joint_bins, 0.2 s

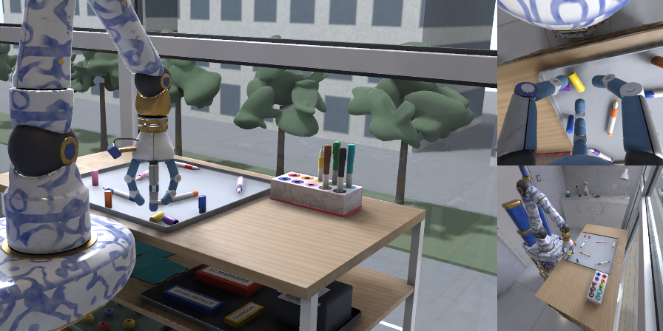R joints -25 3 -14 142 0 38 -45, 314 48 828, -4 -2 -100, 56 83 -4, 42, tips 0 -29 147, 25 15 146, -25 14 146. Torso joints 428. Base. Camera -383 -937 1222, 68 69 -25, 71 -70 2

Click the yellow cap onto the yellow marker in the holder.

132 132 127 126 129 128 109 65 128 128 128 129 128 128 127 129 128 128 128 128 128
